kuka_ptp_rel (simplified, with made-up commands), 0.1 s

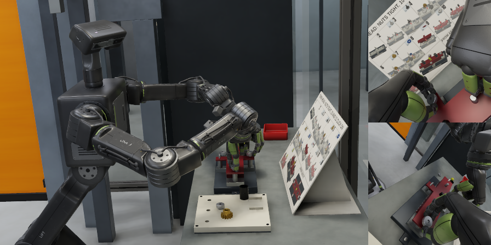R joints 73 36 -59 84 104 -87 -55, 488 -117 88, 0 1 -100, -20 98 0, 16, tips 14 31 124, 24 63 125, 6 62 125, -9 41 58, -21 41 52. L joints 84 21 -80 98 52 -83 67, 537 7 89, 0 -1 -100, -99 14 0, 16, tips 15 -31 124, 25 -62 125, 6 -62 125, -10 -41 57, -22 -41 52. Torso joints 391. Base. Camera 525 -1689 703, -12 95 -28, 99 10 -7

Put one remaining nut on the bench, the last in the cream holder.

R: PTP_REL {A1 0.92, A2 -0.80, A3 -0.87, A4 -1.55, A5 1.15, A6 -1.46, A7 -3.03}
R: GRIP(1.1)
R: SET_ring({ring_x -0.9, ring_y 0.7, ring_z -0.7})
L: PTP_REL {A1 0.24, A2 -1.01, A3 -0.12, A4 -0.58, A5 -0.50, A6 -2.17, A7 2.72}
L: GRIP(1.4)
L: SET_ring({ring_x 0.1, ring_y -1.2, ring_z -0.6})
